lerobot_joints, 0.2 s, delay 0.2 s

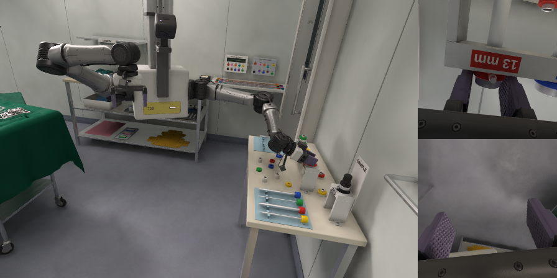R joints 128 38 -104 98 -59 96 -122, 485 -182 1184, 0 0 -100, 0 -100 0, 94. L joints 88 55 -104 77 21 -78 -77, 658 581 949, 44 82 -36, -88 47 0, 36. Torso joints 258. Base. Camera 1377 -204 1464, -84 33 -43, 33 94 7
{"right_j1.pos": 128.3, "right_j2.pos": 37.8, "right_j3.pos": -104.0, "right_j4.pos": 97.7, "right_j5.pos": -59.2, "right_j6.pos": 96.5, "right_j7.pos": -122.0, "right_grip.pos": 100, "left_j1.pos": 87.7, "left_j2.pos": 55.2, "left_j3.pos": -104.2, "left_j4.pos": 77.0, "left_j5.pos": 21.0, "left_j6.pos": -78.4, "left_j7.pos": -77.3, "left_grip.pos": 38, "t1.pos": 257.6, "forward.pos": 0.0, "left.pos": 0.0, "turn_left.pos": 0.0}

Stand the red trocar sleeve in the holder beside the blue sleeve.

{"right_j1.pos": 128.3, "right_j2.pos": 37.8, "right_j3.pos": -103.9, "right_j4.pos": 97.7, "right_j5.pos": -59.2, "right_j6.pos": 96.5, "right_j7.pos": -122.0, "right_grip.pos": 100, "left_j1.pos": 87.7, "left_j2.pos": 55.1, "left_j3.pos": -104.2, "left_j4.pos": 76.9, "left_j5.pos": 20.9, "left_j6.pos": -78.3, "left_j7.pos": -77.3, "left_grip.pos": 49, "t1.pos": 257.4, "forward.pos": 0.0, "left.pos": 0.0, "turn_left.pos": 0.0}
